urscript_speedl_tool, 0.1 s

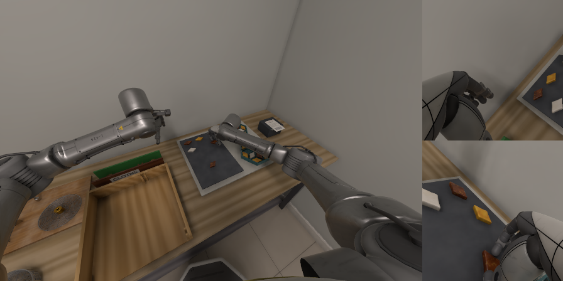R 21 628 640, 0 100 0, -65 0 76, 14, tips 16 29 122, 18 72 124, 7 47 80, -11 43 71. L -230 419 490, 0 100 0, 18 0 -98, 104, tips 9 10 133, 25 -112 135, 6 -113 135, -11 -113 131. Camera 657, 0 69 72, 100 0 0

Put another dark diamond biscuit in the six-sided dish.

speedl(in_tool([0.000, 0.000, 0.000, 0.00, 0.00, 0.00]), a=5) # right
rq_move(237) # right
set_thumb([0.003, 0.019, 0.000]) # right
set_index([-0.005, -0.018, 0.000]) # right
set_middle([0.000, 0.000, 0.000]) # right
set_ring([0.000, 0.000, 0.000]) # right
speedl(in_tool([0.000, 0.000, 0.000, 0.00, 0.00, 0.00]), a=5) # left
rq_move(0) # left
set_thumb([0.000, 0.000, 0.000]) # left
set_index([0.000, 0.000, 0.000]) # left
set_middle([0.000, 0.000, 0.000]) # left
set_ring([0.000, 0.000, 0.000]) # left
